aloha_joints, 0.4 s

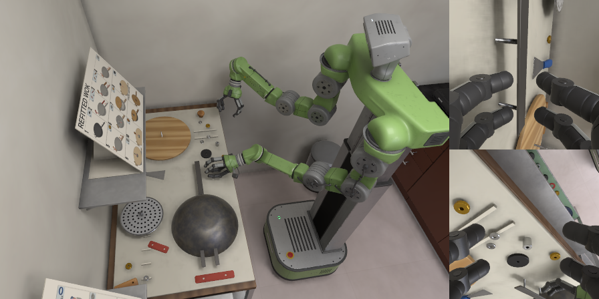R joints 46 -4 67 48 88 -151 -118, 455 -441 140, 23 32 -92, -82 58 0, 66, tips 18 -41 142, 18 41 143, -18 41 142, -18 -41 143. L joints -48 -4 52 32 -57 -56 -80, 604 -124 71, 94 0 -35, 35 0 94, 20, tips 18 18 147, 18 -18 146, -18 -18 146, -18 18 147. Torso joints 739. Base. Camera 695 753 1327, -12 -62 -78, -99 16 2
[-0.841, -0.070, 0.904, 0.556, -0.990, -0.969, -1.397, 0.16, 0.018, 0.018, 0.147, 0.018, -0.018, 0.146, -0.018, -0.018, 0.146, -0.018, 0.018, 0.147, 0.797, -0.069, 1.177, 0.838, 1.528, -2.629, -2.064, 0.52, 0.018, -0.041, 0.142, 0.018, 0.041, 0.143, -0.018, 0.041, 0.142, -0.018, -0.041, 0.143, 0.739, 0.000, 0.000, 0.000]

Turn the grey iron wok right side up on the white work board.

[-0.830, -0.039, 0.871, 0.540, -1.010, -0.948, -1.384, 0.16, 0.018, 0.018, 0.147, 0.018, -0.018, 0.147, -0.018, -0.018, 0.147, -0.018, 0.018, 0.147, 0.797, -0.070, 1.178, 0.837, 1.528, -2.630, -2.064, 0.53, 0.018, -0.041, 0.142, 0.018, 0.041, 0.143, -0.018, 0.041, 0.143, -0.018, -0.041, 0.142, 0.739, 0.000, 0.000, 0.000]
